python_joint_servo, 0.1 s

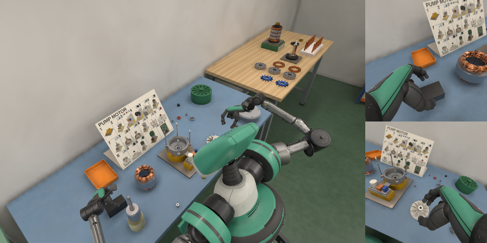R joints 106 128 -63 132 -57 67 -166, 359 -373 178, 1 38 -93, 100 -1 1, 37, tips 15 21 124, 24 73 126, 6 73 126, -10 40 66, -21 39 59. L joints 121 90 -97 112 106 -54 18, 532 308 90, -7 -42 -90, -99 15 1, 60, tips 15 -9 124, 24 -84 125, 6 -84 125, -10 -40 67, -22 -39 60. Torso joints 109. Base. Camera -96 499 1056, 50 -55 -66, -75 -66 -3
right.servo_j([1.851, 2.241, -1.105, 2.298, -1.003, 1.165, -2.905])
right.gripper.move(0.037)
right.move_thumb(0.015, 0.021, 0.124)
right.move_index(0.024, 0.073, 0.126)
right.move_middle(0.006, 0.073, 0.126)
right.move_ring(-0.010, 0.040, 0.066)
right.move_little(-0.021, 0.039, 0.059)
left.servo_j([2.108, 1.568, -1.684, 1.947, 1.851, -0.941, 0.314])
left.gripper.move(0.060)
left.move_thumb(0.015, -0.009, 0.124)
left.move_index(0.024, -0.084, 0.125)
left.move_middle(0.006, -0.084, 0.125)
left.move_ring(-0.010, -0.040, 0.067)
left.move_little(-0.022, -0.039, 0.060)
torso.move(0.109)
base.move(0.000, 0.000, 0.000)

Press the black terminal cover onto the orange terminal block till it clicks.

right.move_thumb(0.015, 0.021, 0.125)
right.move_middle(0.006, 0.073, 0.125)
right.move_little(-0.022, 0.039, 0.060)
left.servo_j([2.108, 1.569, -1.684, 1.950, 1.848, -0.940, 0.316])
left.move_little(-0.021, -0.039, 0.060)
